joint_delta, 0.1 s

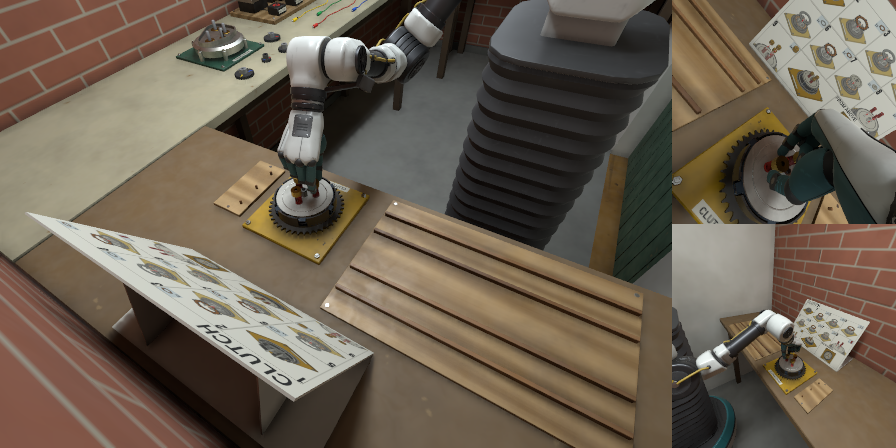R joints 19 28 99 37 -81 -13, 517 -346 86, -1 -1 -100, 95 31 -1, 10, tips 17 29 124, 17 64 125, 7 44 67, -10 42 58, -22 40 53. Torso joints 424. Base. Camera 917 -18 558, -53 -38 -76, -52 85 -6

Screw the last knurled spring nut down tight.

R564537405692439224502t498499501i499502500m499500506r500500503l501498503 B500500500
